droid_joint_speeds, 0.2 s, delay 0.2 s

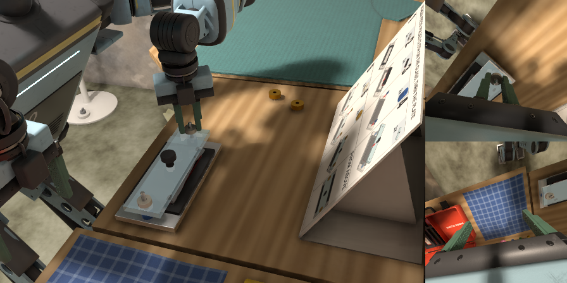R joints 135 63 -72 133 113 -106 74, 358 -261 192, 0 0 -100, 0 100 0, 110. L joints 121 44 -85 136 -89 94 -143, 359 153 62, 1 0 -100, 82 57 1, 24. Torso joints 305. Camera 799 -549 635, -39 70 -60, 90 42 -9

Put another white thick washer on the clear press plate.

[0.00, 0.00, 0.00, 0.00, 0.00, 0.00, 0.00, 0.00, 0.00, 0.00, 0.00, 0.00, 0.00, 0.00, 0.00, 0.62, 0.000]
